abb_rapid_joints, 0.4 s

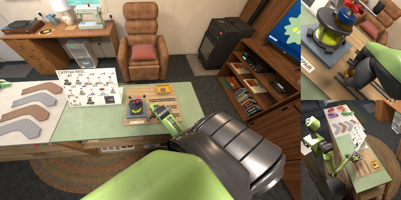R joints -15 13 117 -67 21, 401 -234 64, 0 0 -100, 97 -24 0, 10, tips 15 29 124, 15 64 125, 7 44 64, -10 42 57. Torso joints 816. Base. Head -31 56. Camera 111 -37 759, 48 -29 -83, -51 -86 0
MoveAbsJ [-14.9,13.1,116.9,-66.6,21.4], vmax, fine, tool0;
g_MoveTo 10.3;
Set_thumb [15.4,28.7,124.2];
Set_index [15.3,63.7,125.2];
Set_middle [6.9,44.3,64.0];
Set_ring [-9.8,41.8,56.7];
Set_torso [815.6];
Set_base [0.0,0.0,0.0];
Set_head [-30.9,55.8];

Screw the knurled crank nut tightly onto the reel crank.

MoveAbsJ [-8.9,14.1,130.3,-86.3,23.8], vmax, fine, tool0;
g_MoveTo 0.0;
Set_thumb [16.2,39.6,121.6];
Set_index [16.9,52.5,122.2];
Set_middle [6.9,45.1,63.3];
Set_ring [-9.8,42.4,56.4];
Set_base [-0.1,0.0,0.0];
Set_head [-30.8,55.8];
